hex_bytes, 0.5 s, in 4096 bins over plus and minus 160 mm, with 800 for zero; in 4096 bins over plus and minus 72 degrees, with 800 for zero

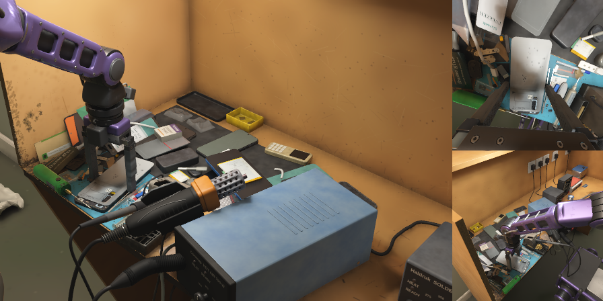R -221 688 964, -2 100 0, 89 1 -46, 80. Camera 1493, 0 54 84, 100 -1 0

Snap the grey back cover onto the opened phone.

7F4802815800800800800
